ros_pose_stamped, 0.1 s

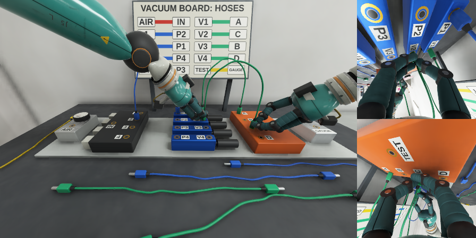R 515 -231 66, 43 56 -70, -90 31 -30, 0, tips 0 -4 143, 12 -3 142, -12 16 147. L 562 -68 76, 36 -61 -70, 93 14 35, 0, tips 0 7 145, 12 -6 146, -12 -9 147. Base. Head 0 29. Camera 199 0 247, 88 0 -48, 0 -100 0
right_pose: {position: {x: 0.5153, y: -0.2308, z: 0.0658}, orientation: {x: -0.579, y: 0.718, z: 0.091, w: 0.375}}
right_gripper: {position: 0.0000}
right_thumb: {thumb_x: 0.0000, thumb_y: -0.0040, thumb_z: 0.1434}
right_index: {index_x: 0.0115, index_y: -0.0034, index_z: 0.1415}
right_middle: {middle_x: -0.0115, middle_y: 0.0161, middle_z: 0.1471}
left_pose: {position: {x: 0.5624, y: -0.0683, z: 0.0761}, orientation: {x: 0.648, y: 0.657, z: -0.100, w: 0.372}}
left_gripper: {position: 0.0000}
left_thumb: {thumb_x: 0.0000, thumb_y: 0.0070, thumb_z: 0.1452}
left_index: {index_x: 0.0115, index_y: -0.0057, index_z: 0.1463}
left_middle: {middle_x: -0.0115, middle_y: -0.0091, middle_z: 0.1473}
base: {forward: 0.0000, left: 0.0000, turn_left: 0.000}
head: {pan: 0.001, tilt: 0.500}

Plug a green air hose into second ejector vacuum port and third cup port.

right_pose: {position: {x: 0.5156, y: -0.2316, z: 0.0653}, orientation: {x: -0.579, y: 0.718, z: 0.090, w: 0.374}}
right_thumb: {thumb_x: 0.0000, thumb_y: 0.0201, thumb_z: 0.1274}
right_index: {index_x: 0.0115, index_y: -0.0163, index_z: 0.1336}
right_middle: {middle_x: -0.0115, middle_y: -0.0168, middle_z: 0.1293}
left_pose: {position: {x: 0.5634, y: -0.0693, z: 0.0691}, orientation: {x: 0.648, y: 0.657, z: -0.100, w: 0.371}}
left_thumb: {thumb_x: 0.0000, thumb_y: 0.0014, thumb_z: 0.1431}
left_index: {index_x: 0.0115, index_y: -0.0022, index_z: 0.1451}
left_middle: {middle_x: -0.0115, middle_y: -0.0023, middle_z: 0.1444}
